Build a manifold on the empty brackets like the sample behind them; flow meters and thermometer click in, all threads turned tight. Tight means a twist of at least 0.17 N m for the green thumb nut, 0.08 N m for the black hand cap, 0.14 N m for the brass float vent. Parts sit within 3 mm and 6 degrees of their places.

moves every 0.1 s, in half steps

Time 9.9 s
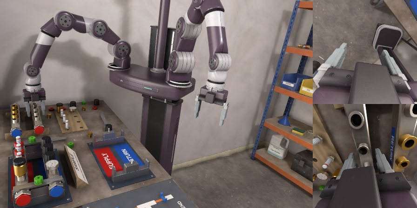C521 R364636526500600500413500451055e397520545 L565595464500600500414500551094e550482503

R500514502
hold
hold
R502498500500500500460
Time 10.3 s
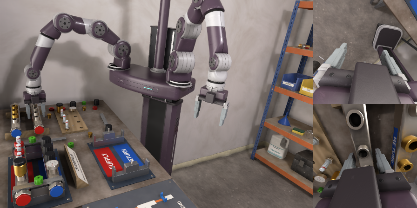C521 R364638526500600500413500451055e396522545 L565595464500600500414500551094e550482503

R502498500500500500460
R500498502500500500460
R500498502498500500490
R500498502498500500490
R500498502500500500490
hold
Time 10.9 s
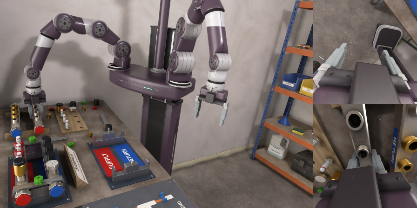C521 R364638526500600500413500451036e396522544 L565595464500600500414500551094e550482503

hold
hold
hold
hold
R502484500
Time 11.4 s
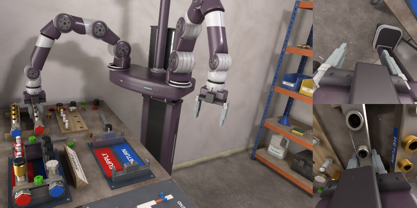C521 R364638526500600501413500451036e396522544 L565595464500600500414500551094e550482503

R504468500
R512440497
R527420492
R557428481
